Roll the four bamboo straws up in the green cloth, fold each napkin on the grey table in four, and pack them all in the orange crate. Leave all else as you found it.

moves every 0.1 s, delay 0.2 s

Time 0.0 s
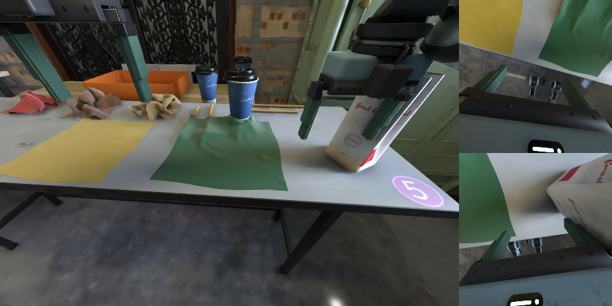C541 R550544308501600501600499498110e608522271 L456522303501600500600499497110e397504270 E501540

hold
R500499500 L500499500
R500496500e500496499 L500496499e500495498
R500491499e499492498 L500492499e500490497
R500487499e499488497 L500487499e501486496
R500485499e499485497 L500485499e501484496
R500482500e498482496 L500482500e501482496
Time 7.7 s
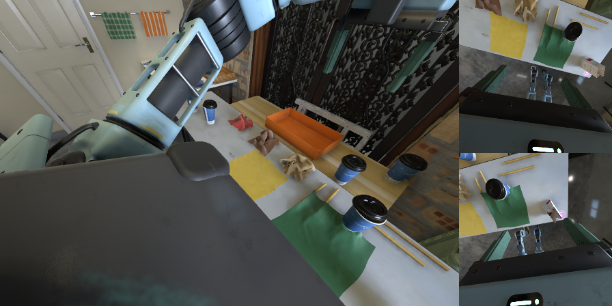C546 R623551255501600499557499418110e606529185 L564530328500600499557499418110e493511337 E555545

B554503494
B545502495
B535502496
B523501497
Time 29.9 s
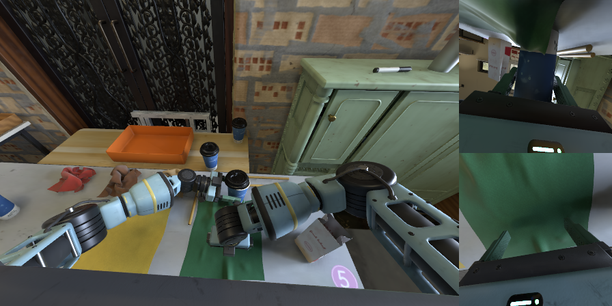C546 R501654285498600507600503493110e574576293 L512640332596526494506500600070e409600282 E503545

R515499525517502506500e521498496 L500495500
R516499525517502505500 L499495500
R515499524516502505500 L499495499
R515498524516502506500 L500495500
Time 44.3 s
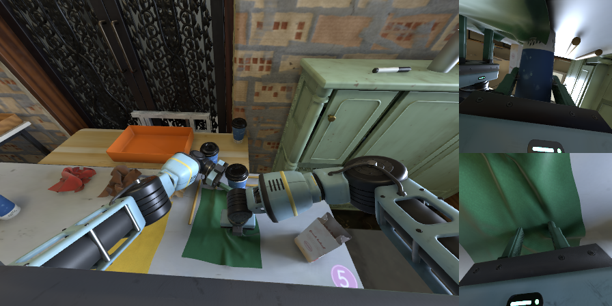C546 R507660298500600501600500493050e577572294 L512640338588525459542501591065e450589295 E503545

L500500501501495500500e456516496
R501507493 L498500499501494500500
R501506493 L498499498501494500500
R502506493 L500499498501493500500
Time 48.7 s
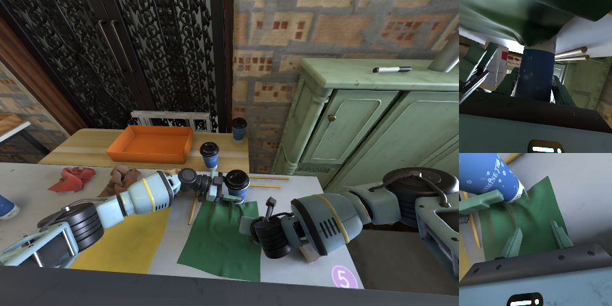C546 R517652303482586548596526489057e597573287 L512641333594534498502500600064e408599282 E503545

R510497513516503507500e513513487
R510497512515503506500
R507498507509502504500
R502499503
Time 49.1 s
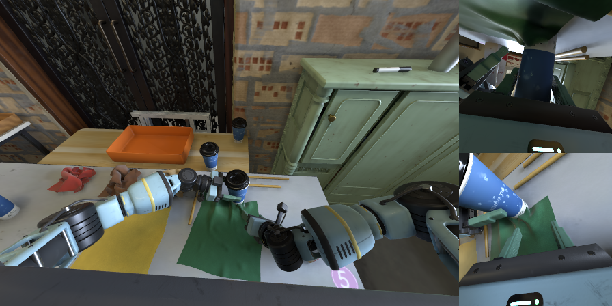C546 R522650309476568569592540493060e604578281 L512641333594534498502500600064e408599282 E503545

hold
hold
hold
hold
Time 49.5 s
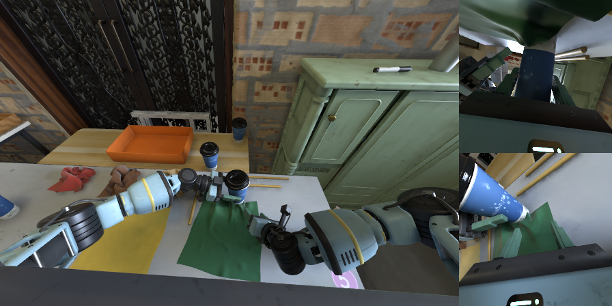C546 R523649311475564573590542494060e606580279 L512641333594534498502500600064e408599282 E503545

hold
hold
hold
hold
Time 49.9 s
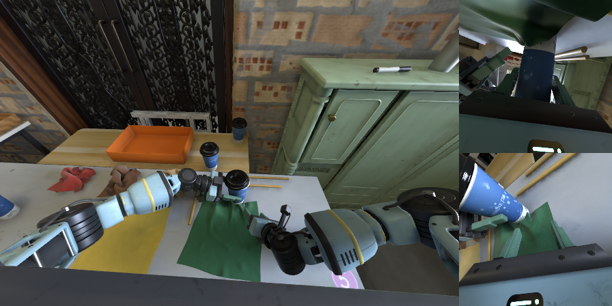C546 R523650311475564572590542494060e606580279 L512641333594534498502500600064e408599282 E503545

hold
hold
hold
hold
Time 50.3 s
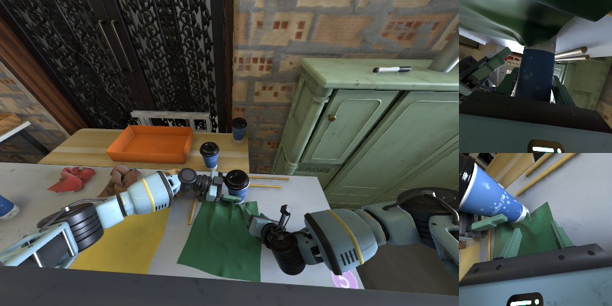C546 R523650311475564572590542494060e606580279 L512641333594534498502500600064e407599282 E503545

hold
hold
L501501499500500500514
hold
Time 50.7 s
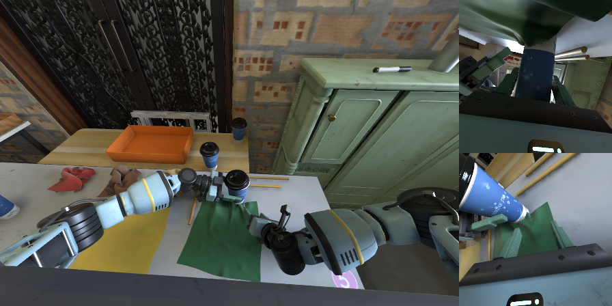C546 R523650311475564572590542494060e606580279 L512641333594534498502500600064e408599282 E503545

L500500500499500500530
L500499501
hold
hold
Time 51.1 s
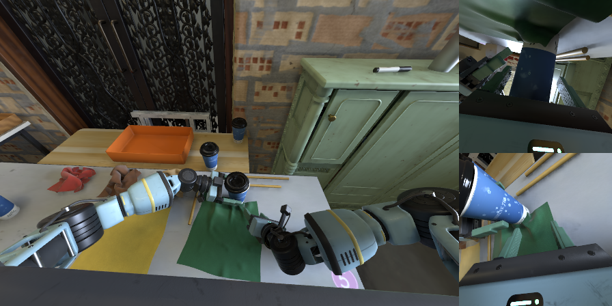C546 R523650311475564572590542494060e606580279 L512641332594534498502500600099e408599282 E503545

hold
hold
hold
hold
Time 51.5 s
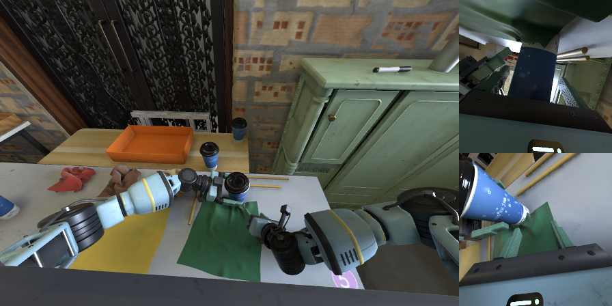C546 R523650311475564572590542494060e606580279 L512641332594534498502500600100e408599282 E503545

L500500499
hold
hold
hold
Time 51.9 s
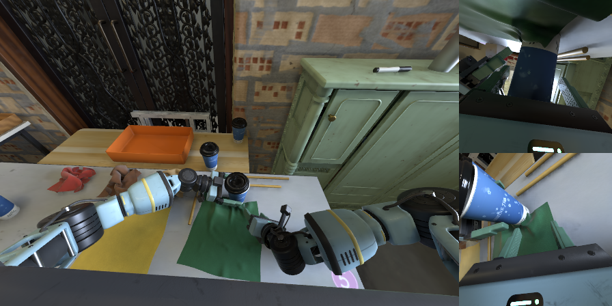C546 R523650311475564572590542494060e606580279 L512641332594534498502500600100e408599282 E503545

L499507500500501501500
L499513500
L499515500500502501500
L499514500501502501500
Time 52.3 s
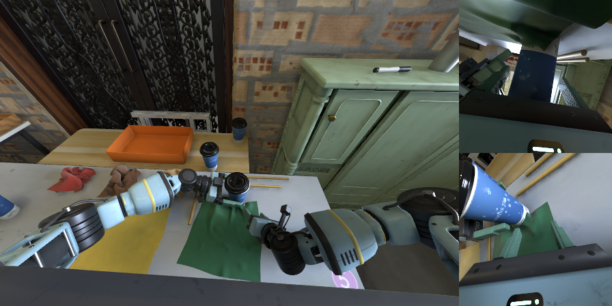C546 R523650311475564572590542494060e606580279 L512642332594534497503500600100e408600282 E503545

L499514500501502501500
L499514500500502501500
L500509500
hold
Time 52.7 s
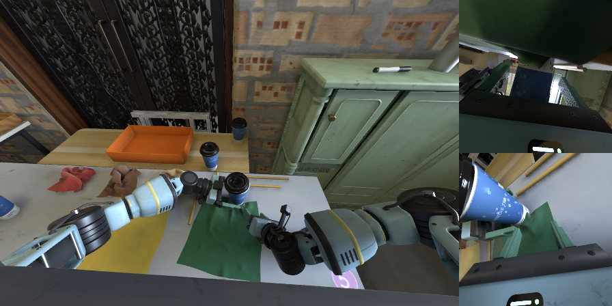C546 R523650311475564572590542494060e606580279 L511649332593536495506499600100e411602281 E503545

hold
hold
R501500502500494497503
R501500504499487494496
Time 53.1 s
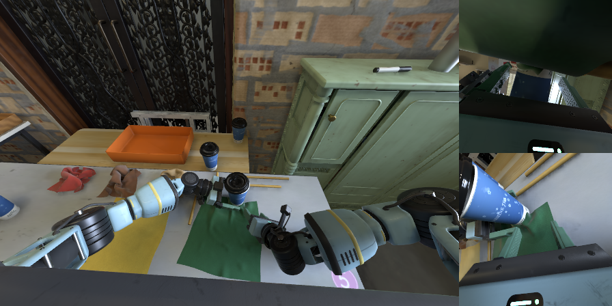C546 R523650311475564572590542494060e606580279 L512651332593536494507500600100e413603281 E503545

R501499505499484493500e505478506
R501499504499484493492 L500500499
R501499504499485493500e506483502
R501500503499485493500e507488499 L500500499
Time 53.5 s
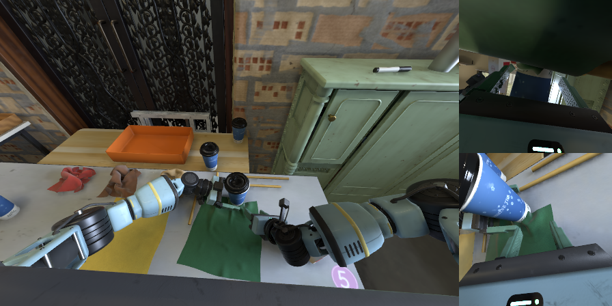C546 R523650312468567568593536508056e607575281 L511651332593536494506500600100e413603281 E503545

R501500503499484493500e507489498
R502500504498484493496e506488499
R502499504498485493500e502484503 L500500499
R501500503499485493500e499483505
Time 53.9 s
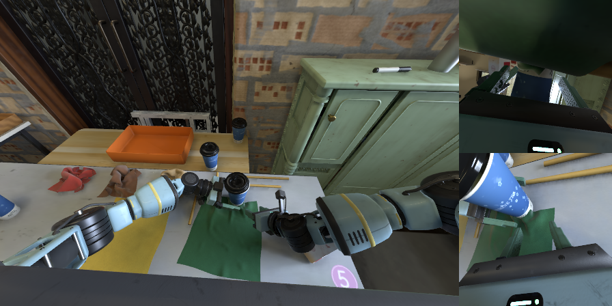C546 R524650314460572557591525532050e610569281 L512651332593536494506500600100e413603281 E503545

R501500504499485493500e498484505
R501499504499484493496e497484505
R502500503499484493500e496484506 L501501499
R502499503499485493500e493481508 L501500499
